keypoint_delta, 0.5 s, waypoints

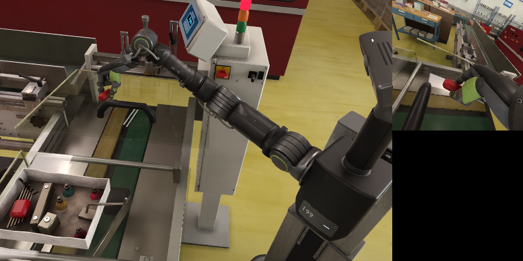R -240 595 815, -9 94 -34, -90 6 43, 9, tips 18 34 113, 20 69 113, 6 51 61, -12 47 56, -26 46 51. Camera 692, 5 67 74, 100 -8 0

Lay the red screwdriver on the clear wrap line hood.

R501519498491500504508499496t505530485i503471490m500500500r500500500l500500500
